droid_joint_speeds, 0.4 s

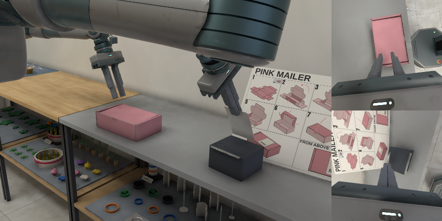R joints 52 84 -67 132 -133 62 -28, 535 -450 192, 57 -4 -82, -82 7 -57, 0. L joints 68 39 -82 108 81 -68 -22, 562 79 122, 1 -40 -91, -100 -3 0, 28. Torso joints 760. Base. Camera -244 -877 492, 71 62 -33, 66 -75 1

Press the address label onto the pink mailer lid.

[0.00, -0.01, 0.00, 0.00, -0.01, 0.01, 0.01, 1.00, 0.00, 0.00, 0.00, 0.00, 0.00, 0.00, 0.00, 0.78, 0.000, 0.000, 0.000, 0.000]
